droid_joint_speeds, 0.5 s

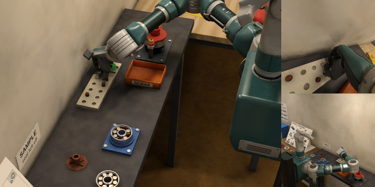R joints 97 43 -102 108 -127 91 -67, 584 -166 9, 11 3 -99, 71 -70 5, 9, tips 17 30 106, 18 65 108, 7 43 74, -10 40 66, -21 39 59. Torso joints 596. Camera 81 957 1025, 22 -71 -67, -95 -31 1

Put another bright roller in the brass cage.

[0.00, 0.00, 0.00, 0.00, 0.00, 0.00, 0.00, 0.99, 0.000, 0.011, 0.000, 0.003, -0.016, 0.001, 0.000, 0.000, 0.000, 0.000, 0.000, 0.000, 0.000, 0.000, 0.000, 0.000]
